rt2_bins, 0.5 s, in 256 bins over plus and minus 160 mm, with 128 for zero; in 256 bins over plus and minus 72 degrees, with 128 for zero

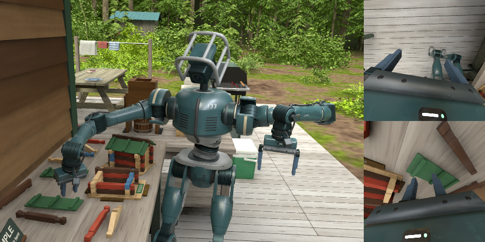R 525 -416 85, -19 -27 -94, 86 -52 -2, 37. L 362 358 238, 0 0 -100, 0 -100 0, 110. Base. Camera 1470 300 722, -92 -26 -29, -28 96 4

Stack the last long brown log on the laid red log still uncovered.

0 180 116 115 122 131 180 169 128 128 128 128 128 128 0 128 128 128
